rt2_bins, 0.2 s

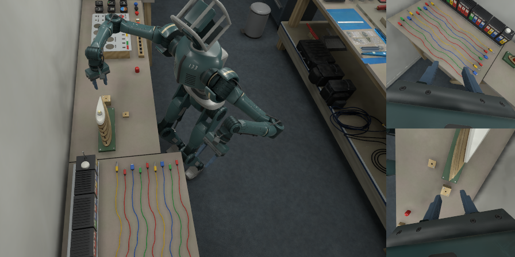R 488 -243 245, 1 0 -100, 100 5 1, 45. L 362 439 282, 67 0 -74, 0 -100 0, 57. Base. Camera 866 794 1357, -44 -39 -81, -76 64 11

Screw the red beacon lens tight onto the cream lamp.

0 98 110 112 128 129 121 150 128 128 128 128 128 128 122 128 128 128
